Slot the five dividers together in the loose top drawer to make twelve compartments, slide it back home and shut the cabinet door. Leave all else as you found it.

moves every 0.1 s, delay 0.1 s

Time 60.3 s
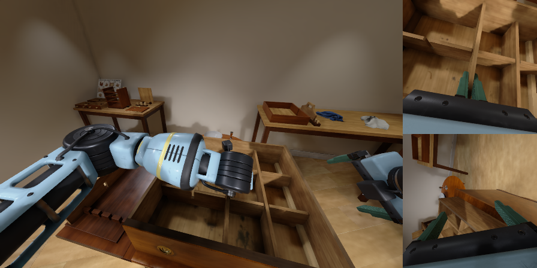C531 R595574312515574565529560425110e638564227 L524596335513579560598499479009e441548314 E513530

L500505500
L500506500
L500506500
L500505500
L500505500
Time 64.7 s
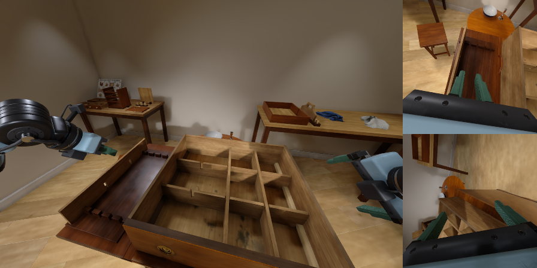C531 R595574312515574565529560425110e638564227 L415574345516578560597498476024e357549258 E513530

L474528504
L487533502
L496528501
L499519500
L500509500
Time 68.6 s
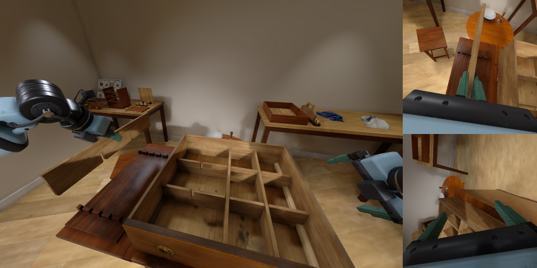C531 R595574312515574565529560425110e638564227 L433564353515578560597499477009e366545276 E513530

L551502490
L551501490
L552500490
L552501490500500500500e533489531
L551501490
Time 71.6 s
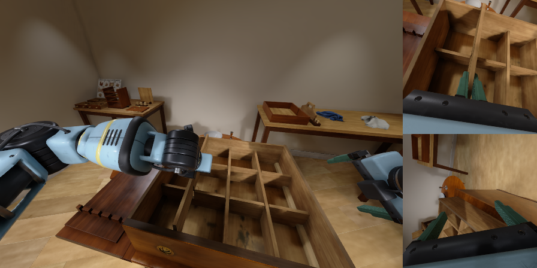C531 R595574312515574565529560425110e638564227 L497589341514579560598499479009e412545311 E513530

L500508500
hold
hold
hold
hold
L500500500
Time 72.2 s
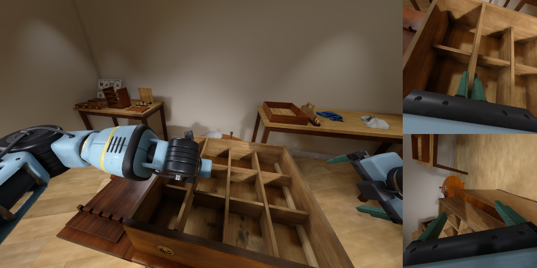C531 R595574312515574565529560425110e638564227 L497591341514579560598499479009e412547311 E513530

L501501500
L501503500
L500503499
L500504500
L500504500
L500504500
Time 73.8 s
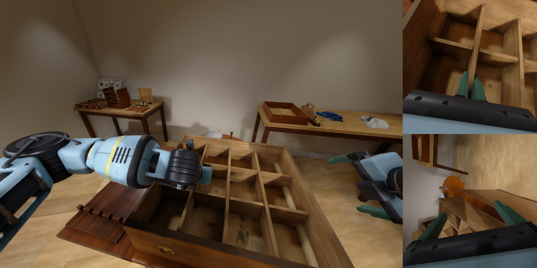C531 R595574312515574565529560425110e638564227 L497599341514579560598499479009e413552311 E513530

L500505500500499500500
L500504500
L500504500
L500504500
hold
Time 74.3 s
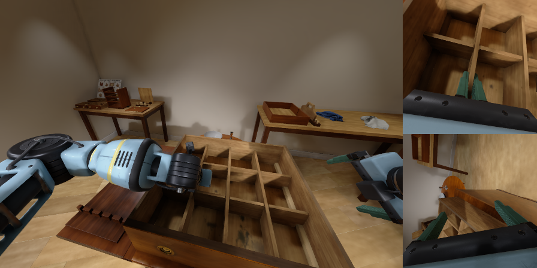C531 R595574312515574565529560425110e638564227 L497601342513579560598499480009e413553312 E513530

hold
L500500500
hold
hold
hold
R488500496497500501500 L500500500500500500515
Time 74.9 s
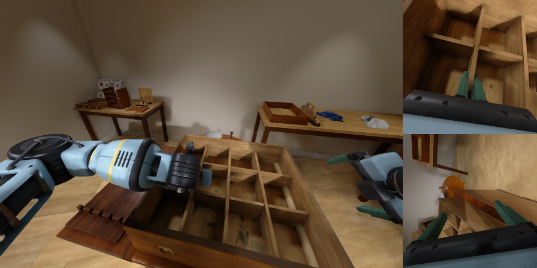C531 R595575312515575565528559425110e638564227 L497601341513579560598499480011e413553311 E513530

R476500493493500502500 L500499500
R466500491490500502500 L499490498
R462500490488500503500e484493538 L498478495
R467499490490500503500e487486529 L498466493
R476499492493500502500e492484518 L498456492
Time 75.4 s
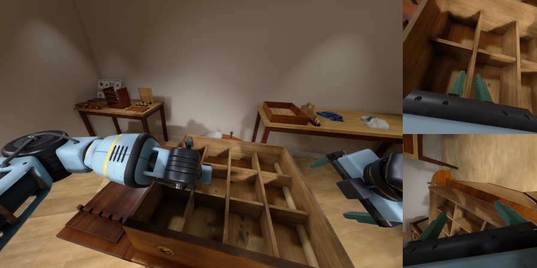C531 R577574307511585551526547416110e632562243 L496589339513579560598499480024e413548311 E513530

R488500496496500501500e497488508 L499449493
R497501499e500492501 L498451494499499500509
Re502494498 L494462496498495497500
R500500500 L489477496498491494517
Re502497498 L485491497497488493500
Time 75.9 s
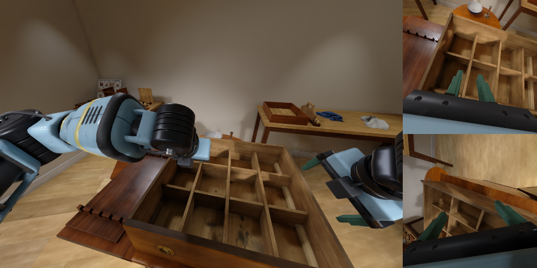C531 R575574307511587549526545414110e631557245 L493570336513579559599494487042e410537309 E513530

L485498498496487492509
L485503498496487492500
L485503498497487492509
L485503498497487492500
L485503498496487492509
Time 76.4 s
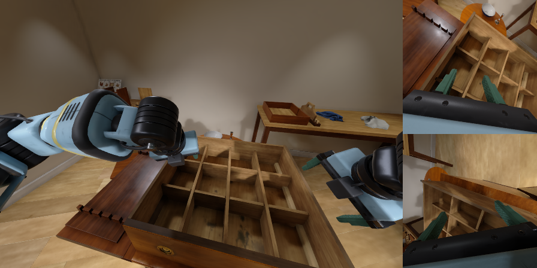C531 R575574307511587549526545414110e631557244 L484571335511582557596477514066e403540307 E513530

L486503498496488492500
L486502498496488492509e487503494
L485503498496487492500e486501493
L485503498496487492509
L485503497497487492500
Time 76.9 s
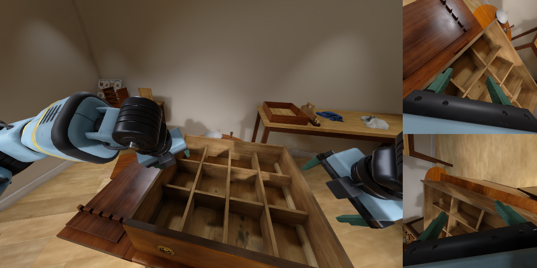C531 R575575307511587549526545414110e631557244 L476572333511584553585465538087e396542304 E513530

L486502498497487492510
L486502498496487492500
L486502498496488492508
L486502497496488492500
L486503498497488492505
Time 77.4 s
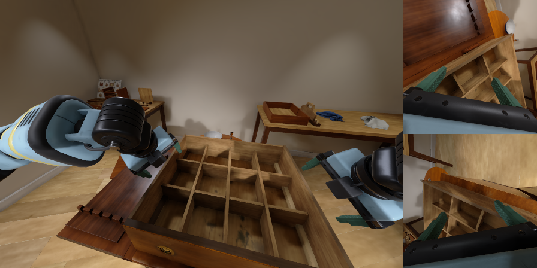C531 R575575307511587549526545414110e631557244 L468573332512586550567456560110e388545300 E513530

L488502498497490494500
L492501499498493496500
L496501499499496498500
L499501500
hold
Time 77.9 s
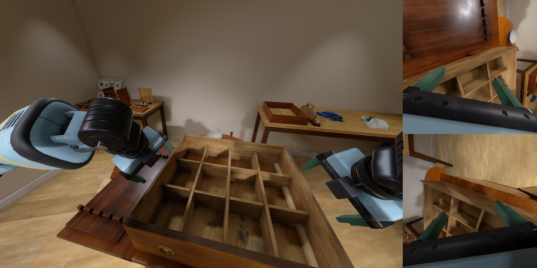C531 R575575307511587549526545414110e631557244 L465574332512586549559454567110e385546297 E513530

hold
hold
R501511506 L501510506
R503522513 L503521512
R504528517 L504529516
R504529517 L504529518e502511502
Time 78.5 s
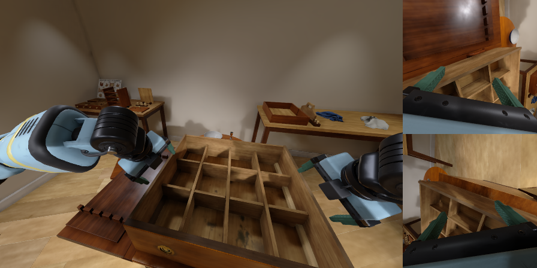C531 R577584312511587549526545414110e631561244 L467583337512587549559455567110e386550298 E513530

R503526514 L503526515
R503520511 L503520511
R503517509 L503517509
R502515508501502501500 L502515508500498499500
R501509505502511506500 L501509505499490494500
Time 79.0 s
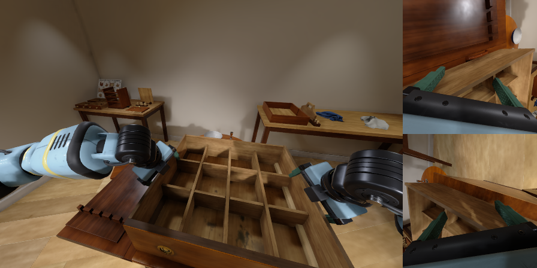C531 R578594318511587549522546414110e630566244 L468594343511586549556454569110e387555299 E513530

R500503501502518510500 L500502501498482490500
R500499500502513507500 L500499500498487493500
L500500500499495497500
R501500500500501501500
R501500500500501501460 L500500500500498499460
R501500500500502501460 L500500500500498499460
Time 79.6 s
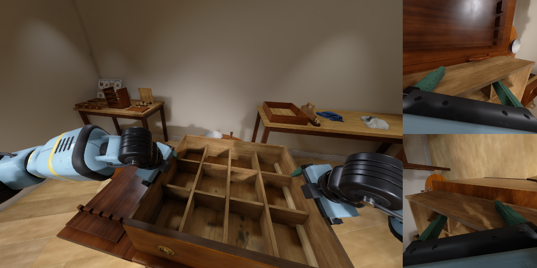C531 R578594318510587549506548413110e630568244 L468594343512586549543451576110e388557299 E513530

R501500500500502501460 L500500500500497498460
R501499501501504502460 L500499501499494497460
R501499501501507504460 L500499501499492496460
R501499501501510505460 L500500501499490495460
R500500500502511506460 L500500500499489494460
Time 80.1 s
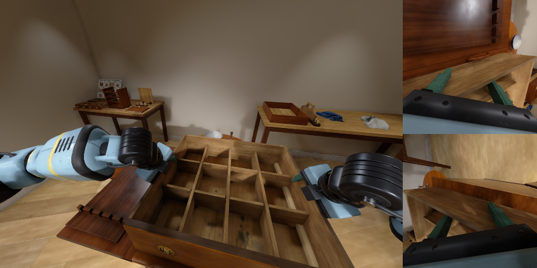C531 R578594318511587549516547413078e630567244 L468593343511586549551452572080e387556299 E513530

R500500500502511506460 L500501500498489494460
R500500500501512506460 L500501500498488494460
L500501500498488493460
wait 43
R500499500501512507500 L500500500
R499496500501514508500 L501497500498486493500
R499491501 L502493499498485492500
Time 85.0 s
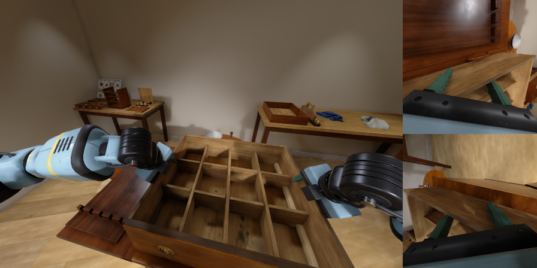C531 R578594318510587549516547413077e630567244 L468593343512586549551452571078e387556299 E513530

R499485500 L503486499
R501477500502515508500 L505478499
R505471499503516508460 L508470499
R507469498504516508460 L511469498
R509471497504516508460 L511471497
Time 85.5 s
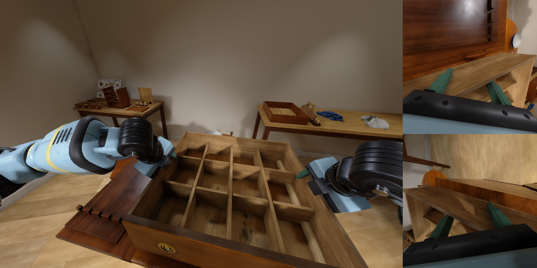C531 R581586317510588547517545412075e630564244 L471585342512587548552454572077e390553300 E513530

R507476498 L509476498
R503483500 L505483499
hold
L501490500
R498490500
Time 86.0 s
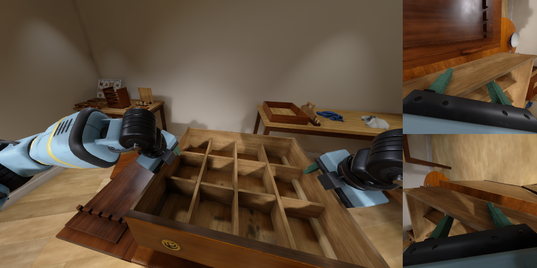C531 R582583316510588547517545413075e631562243 L473582341512587548552454572077e392552302 E513530

hold
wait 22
B497500500
B490500500
B481500500
B472500500
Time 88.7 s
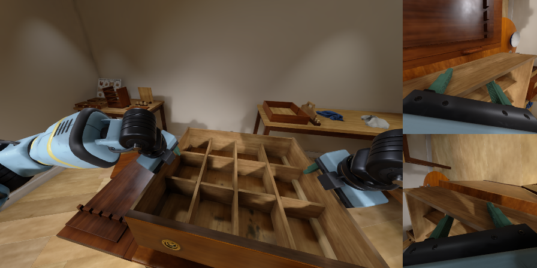C531 R582583316510588547517545412075e631562242 L473583341512587548552454572077e392552301 E513530

B463500500
B455500500
B449500500
B443500499
B439500499
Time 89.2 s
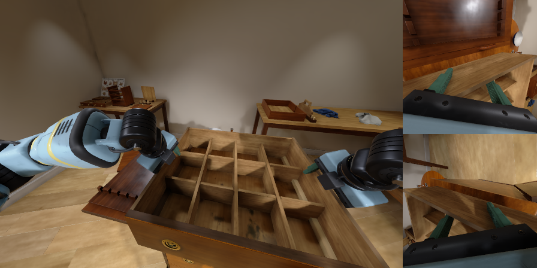C531 R582583316510588547517545412075e630562239 L473583341512587548552454572077e391552298 E513530

B435500500
B433500500
B431500500
B431500499
B432500499
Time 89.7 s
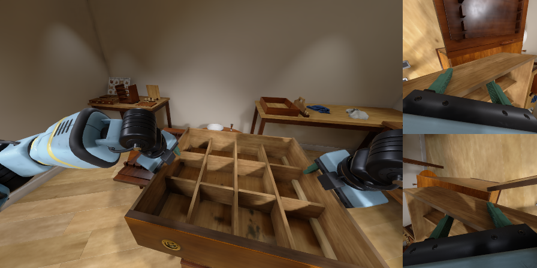C531 R582583316510588547517545412075e631562242 L473583341512587548552454572077e392552302 E513530

B435500500
B439500500
B443500500
B448500500
B455500500
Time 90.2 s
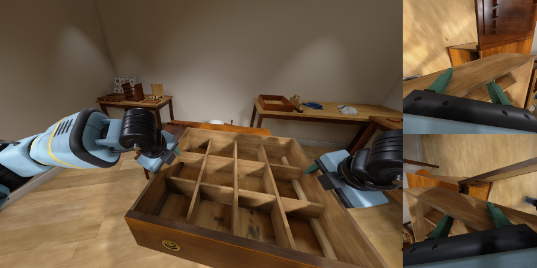C531 R582583316510588547517545412075e631563243 L473582342512587548552454572077e392552302 E513530

B463500500
B471500500
B479500500
B488500499
hold
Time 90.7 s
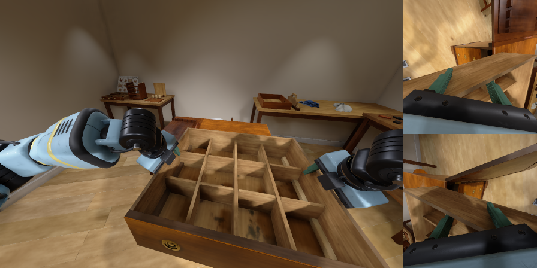C531 R582583316510587547517545413075e631563243 L473582342512587548552453572077e392552302 E513530

hold
hold
hold
hold
hold
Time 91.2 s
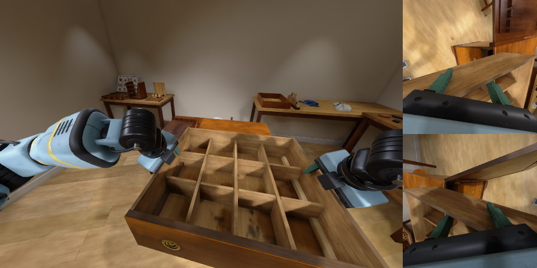C531 R582583316510587547517545413075e631563243 L473583342512587548552453572077e392552302 E513530

hold
hold
hold
hold
hold
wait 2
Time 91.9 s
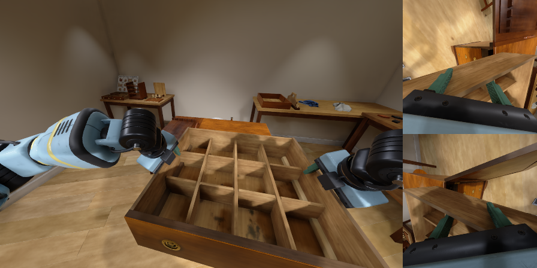C531 R582583316510588547517545412075e631563243 L473583341512587548552454572077e392552302 E513530

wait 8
R495493492504515508500 L498493491
R492499484 L495498483
R492511485504515508500 L495510483
R495522491 L497521490
R498530497 L500530496
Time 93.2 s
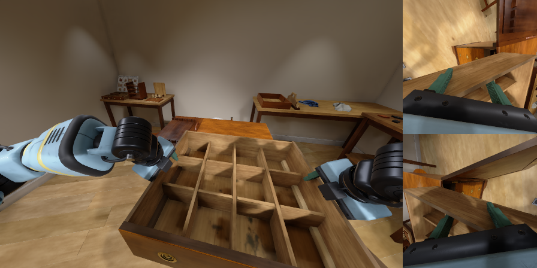C531 R580591311510587549517547413075e633566239 L471591336511586549552453571076e389556300 E513530

R499532500 L501532499
R499532500 L501532499e500516498
R498531499 L501531499e501515498
R498531500 L501530499e502517498
R499531501 L501530500e503518498
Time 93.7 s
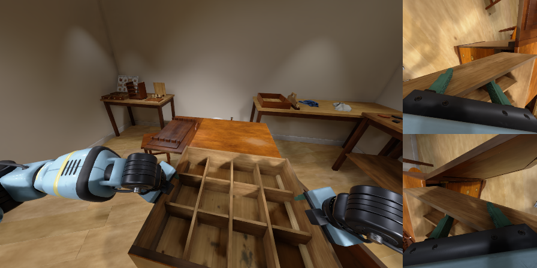C531 R580612311510586549518547414075e632575233 L470611336511587549552453572075e388565298 E513530

R499529501 L502529501e504518498
R500524502 L503525503e504516498
R500515506 L503515506e505512500
R500505510 L503506510e505508502
R501496514 L504497513e506504503
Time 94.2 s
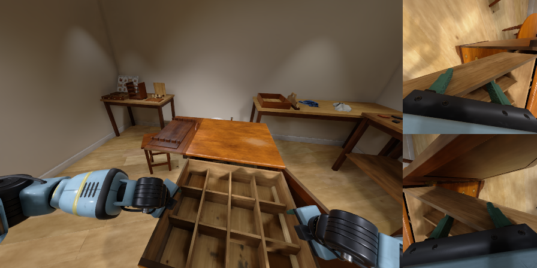C531 R581629312510587548518546413075e631581233 L471628337511587548552454572075e390572297 E513530

R502492515 L504492514
R502490515 L504490514
R501490513e496500508 L504490513
R500489508 L503489509
R499489504
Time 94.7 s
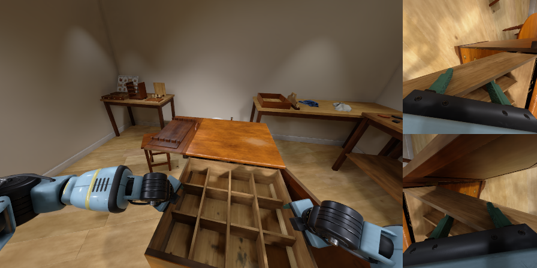C531 R582631319510587548518546413075e629581236 L472630344511587548552454572075e392572298 E513530

hold
hold
hold
hold
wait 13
R499487503 L502487503
